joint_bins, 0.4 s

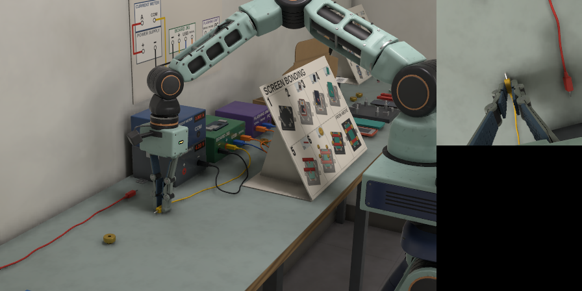R joints 16 64 56 89 -56 56 -32, 552 205 23, 0 8 -100, 100 -5 0, 11. Torso joints 394. Base. Camera -245 1341 659, 47 -82 -34, -87 -50 0

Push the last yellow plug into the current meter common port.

141 104 133 141 145 131 151 0 128 128 128 128
